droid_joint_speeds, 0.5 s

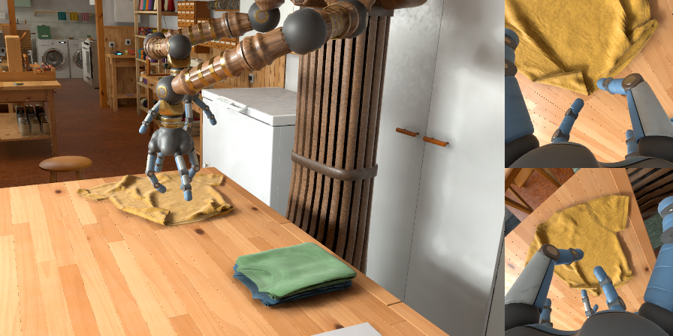R joints 42 74 -96 125 73 -95 -12, 518 -95 1059, 0 0 -100, -9 100 0, 35, tips 0 -27 178, 140 0 161, 0 27 179, -140 0 161. L joints 39 88 -115 99 83 -66 56, 670 182 959, 0 0 -100, -100 10 0, 43, tips 0 35 179, 140 0 160, 0 -28 178, -138 0 161. Torso joints 473. Base. Camera 1242 1494 1440, -52 -80 -28, -84 54 3

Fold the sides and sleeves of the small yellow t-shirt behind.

[0.00, 0.00, 0.00, 0.00, 0.00, 0.00, 0.00, 0.82, 0.000, 0.000, 0.000, 0.000, 0.000, 0.000, 0.000, 0.000, 0.000, 0.000, 0.000, 0.000, 0.00, 0.00, 0.00, 0.00, 0.00, 0.00, 0.00, 0.72, 0.000, 0.000, 0.000, 0.000, 0.000, 0.000, 0.000, -0.014, 0.002, 0.000, 0.000, 0.000, 0.000, 0.000, 0.000, 0.000]
